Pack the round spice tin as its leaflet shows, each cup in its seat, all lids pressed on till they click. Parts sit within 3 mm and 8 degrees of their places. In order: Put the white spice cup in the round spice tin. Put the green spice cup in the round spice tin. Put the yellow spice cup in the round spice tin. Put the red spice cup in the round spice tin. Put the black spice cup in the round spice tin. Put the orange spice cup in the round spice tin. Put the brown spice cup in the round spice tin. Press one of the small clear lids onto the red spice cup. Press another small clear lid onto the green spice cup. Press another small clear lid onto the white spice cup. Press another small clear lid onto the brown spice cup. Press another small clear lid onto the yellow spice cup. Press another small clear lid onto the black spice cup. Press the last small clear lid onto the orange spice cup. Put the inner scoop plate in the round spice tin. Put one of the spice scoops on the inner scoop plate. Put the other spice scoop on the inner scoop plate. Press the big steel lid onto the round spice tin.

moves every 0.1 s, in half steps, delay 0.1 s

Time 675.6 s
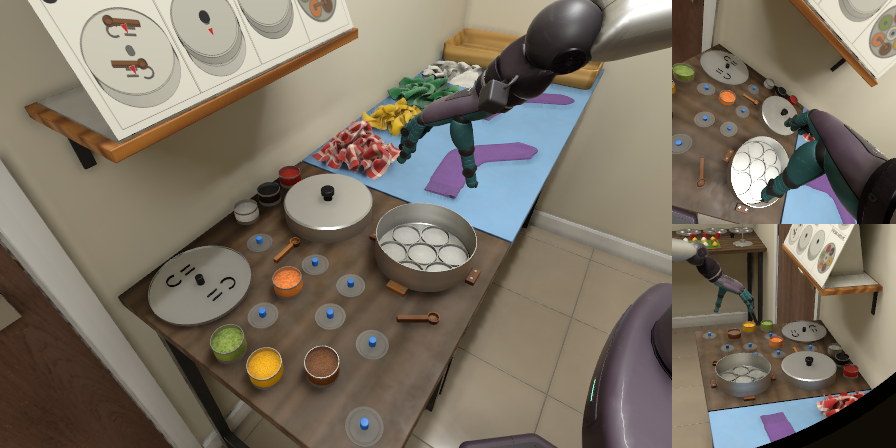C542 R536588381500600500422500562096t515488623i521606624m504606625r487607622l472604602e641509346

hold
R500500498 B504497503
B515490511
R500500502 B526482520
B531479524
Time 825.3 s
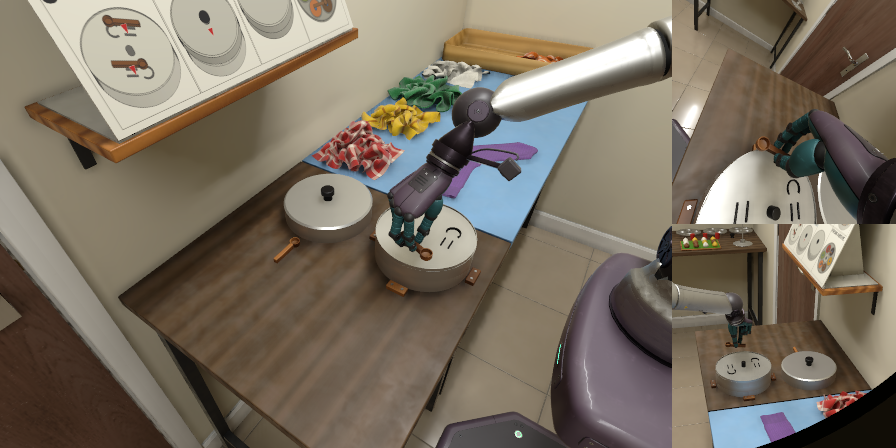C542 R531625381500600500412500453005t515536624i524556626m506557625r490542556l478542551e634538389

R502498536500550502500
R500500536500550500500
R500500536502550500500
R500500536502548500500
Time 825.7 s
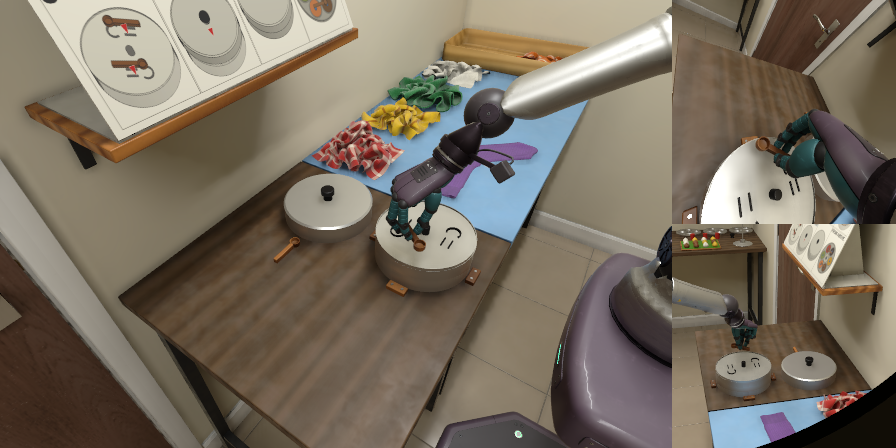C542 R530625387500600500402500481005t515536624i524556626m506557625r490542556l478542551e632529384

R502498536502548502500
R502498538500548502500
R502498536500550500500
R500500536500550500500
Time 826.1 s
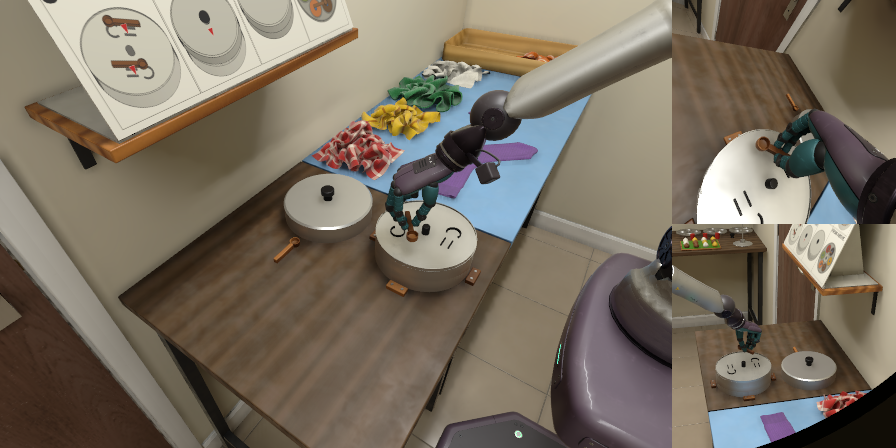C542 R531625393500600500400500506005t515536624i524556626m506557625r490542556l478542551e627520380

R500500536502548500500
R500500536502548500500
R502498536502548500500
R500500536502546500500
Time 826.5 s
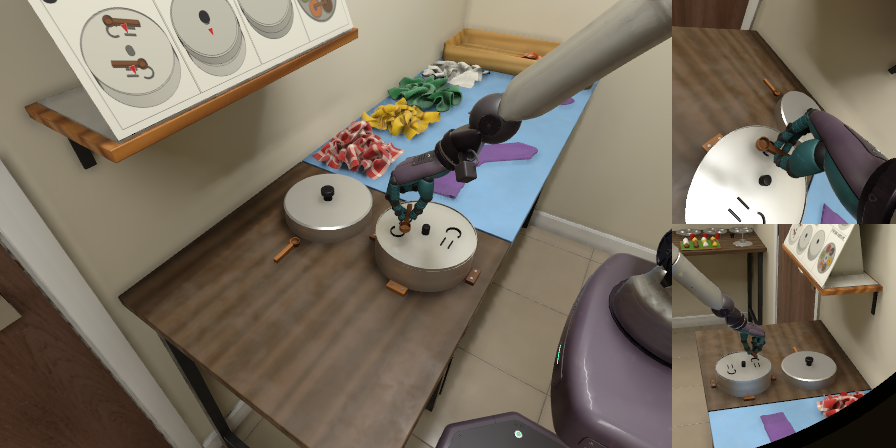C542 R530626400500600500407500538005t515536624i524556626m506557625r490542556l478542551e609506371

R499504532502542502500
R501510526502532502500
R503514516502522500500
R502512508
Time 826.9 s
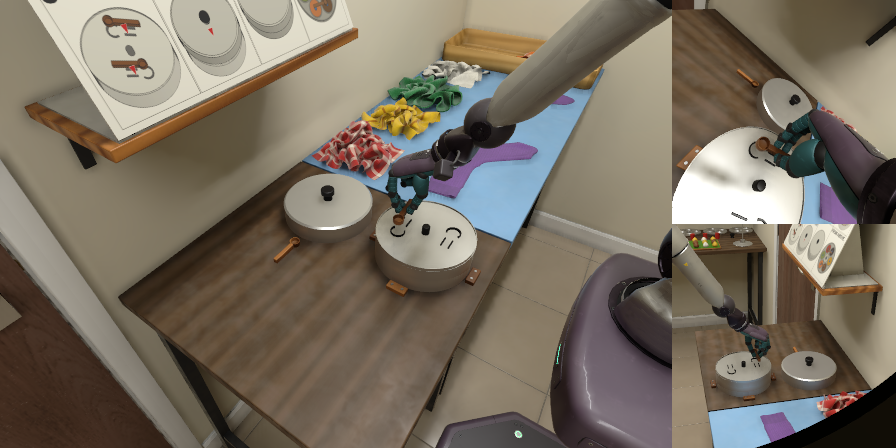C542 R530627405499600501417499556005t515536624i524556626m506557625r490542556l478542551e595502366

hold
hold
hold
hold
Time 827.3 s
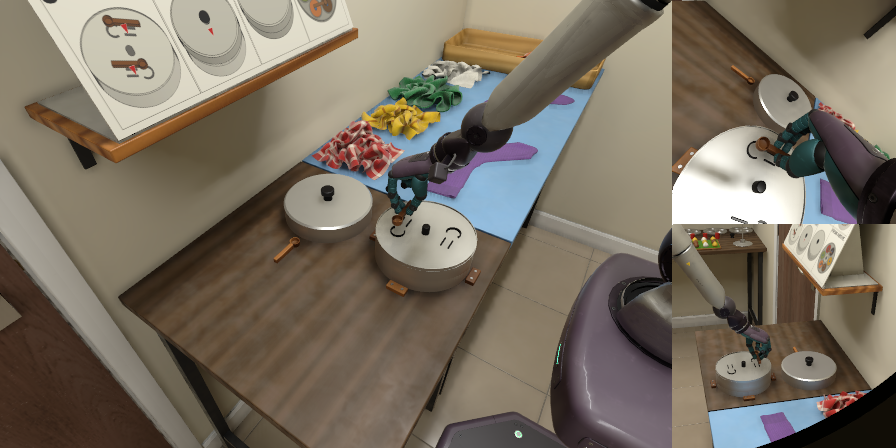C542 R530628406500600501419499558005t515536624i524556626m506557625r490542556l478542551e593502366

hold
R504510498500502502500
R506520498
R506526498500502502500
R504524498
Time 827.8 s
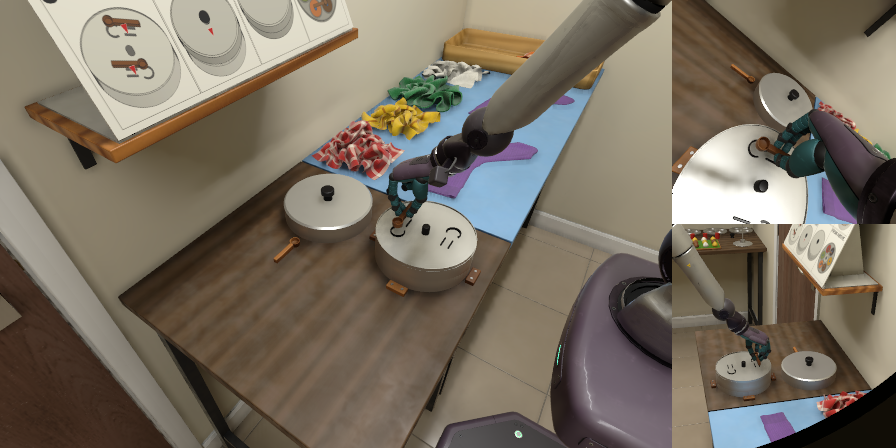C542 R531631405499600501419499559005t515536624i524556626m506557625r490542556l478542551e591503367

R502520498
R502514498
hold
R502502498
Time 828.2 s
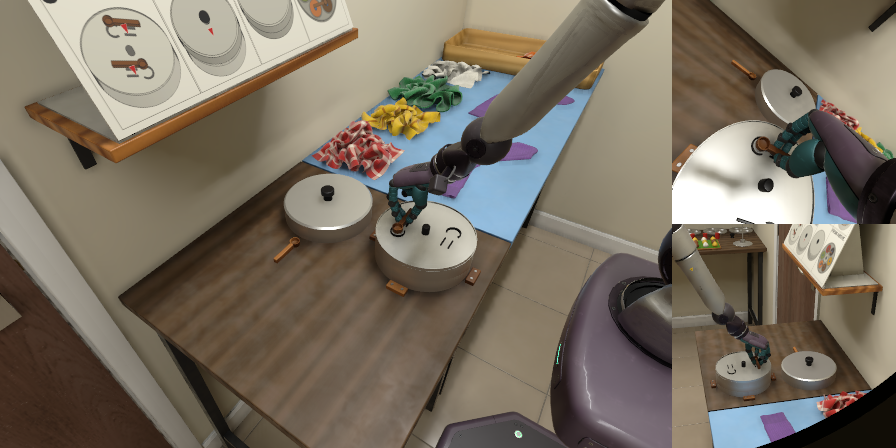C542 R531634405499600501419498559005t515536624i524556626m506557625r490542556l478542551e589504369

hold
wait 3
R504500500
hold
hold
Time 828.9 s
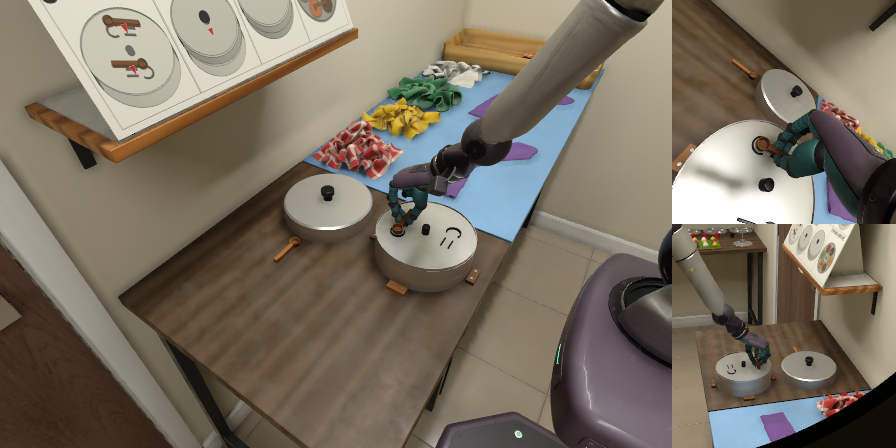C542 R531634405499600501419498559005t515536624i524556626m506557625r490542556l478542551e590504370

hold
R502498498t501509498i499494498m500496499
R502496498t500503499i500498499m500499499
R502494498t500499500i500501500m500501500
R500492498t500497500i500504500m500503500
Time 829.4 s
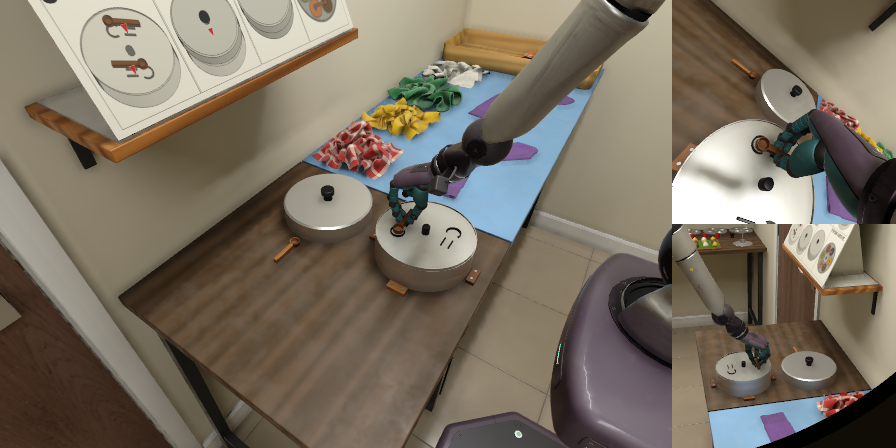C542 R531634405499600501419498559007t515535625i524557626m507558625r490542556l478542551e590504369

R500478498t500495500i500505500m500505500
R498464498i500506500m500505500r500500503l501498502
R480456497i500504500m500502500r500499504l500499503
R456460496t500497500i500504500m500503500r500500505l501498506
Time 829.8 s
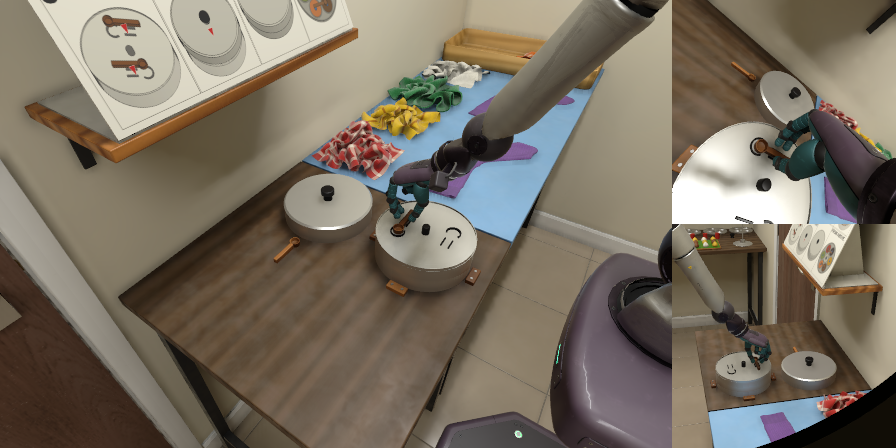C542 R531630405499600501419498559017t515531625i524563626m507563625r490542558l478541552e592502366

R420480493r500500504l500499503
R394504493r500500503l501498503
R375524489498498500500r500500502l501499503
R369534490r500500502
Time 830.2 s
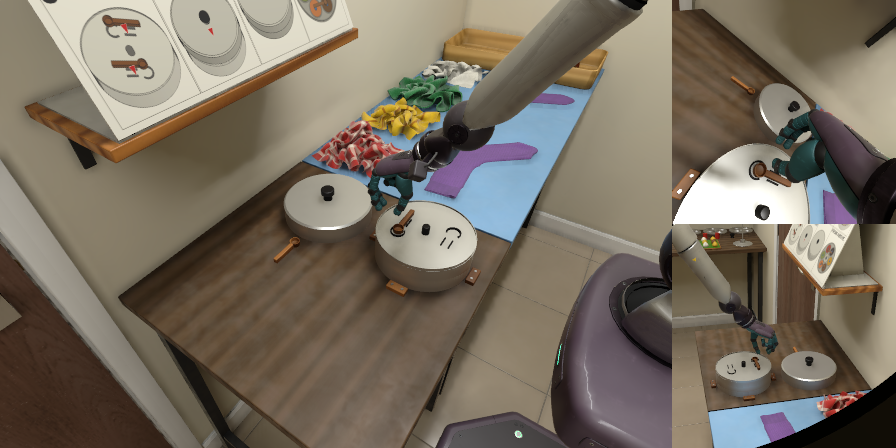C542 R517628404499600501419499559022t514528625i524565626m507565625r490542563l479539557e578503363

R367538490
R369538490502498500500r500499501l500500501
R369538490r500499501
R371538490502498500500
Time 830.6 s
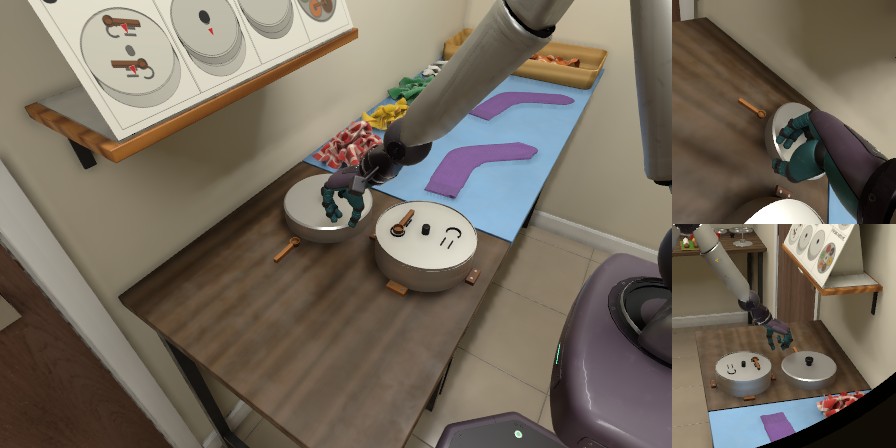C542 R494634403499600500418500558022t514528625i524566626m507565625r490541565l479539559e557510361

R377536489r500499501
R389532491500498500500
R416524494
R444516496
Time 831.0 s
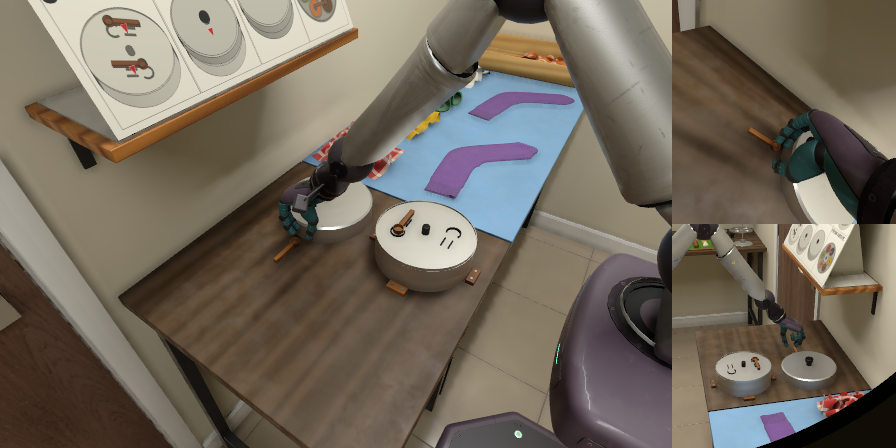C542 R473641401500600500418500557022t514528625i524566626m507565625r490540566l479539559e541520357

R472508497
R490502498
hold
hold
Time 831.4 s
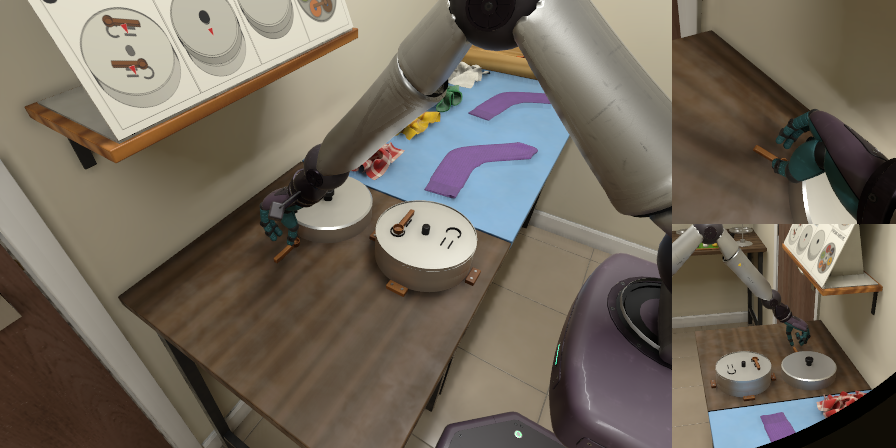C542 R467642400500600500418500557022t514528625i524566626m507565625r490540566l479539559e539522356

hold
hold
hold
R504498502
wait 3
R504514502500502500500
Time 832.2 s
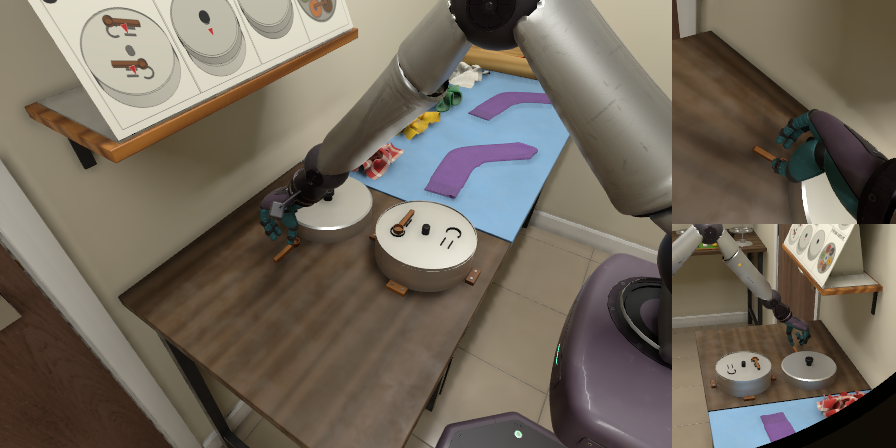C542 R467642401500600500418500557022t514528625i524566626m507565625r490540566l479539559e539522357

R506528504
R506540504
R506540504500502500500t501506500i500493500m500495500
R504532502
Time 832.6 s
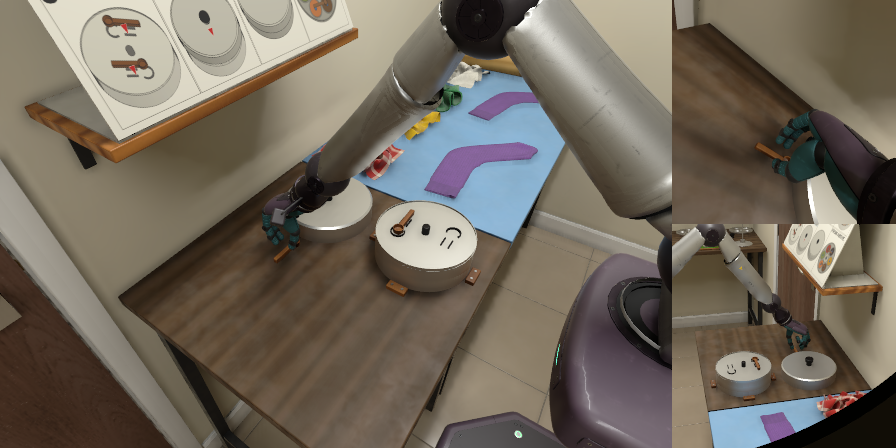C542 R468648401500600500418500558020t515529625i524564626m507564625r490540566l479539559e536526358

R504522500t500506499i500493499m500495500
R502510500t500506499i500493499m500495500
Rt500505500i500494500m500495500
Rt500499500i499500500m500495500
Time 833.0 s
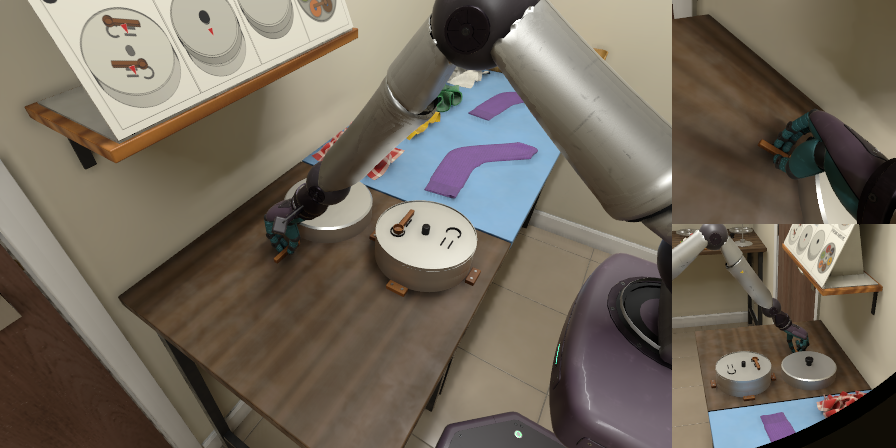C542 R468651401500600500419500558007t515535625i525557626m507558626r490540566l479539559e535528358

Rt500501499i499498499m500499499
Rt501506498i499496498m499498499
Rt501512497i499494498m499497498r500500497l500501498
Rt501513496i499493498m500496498l501500497
Rm500495498r500500497l501501497
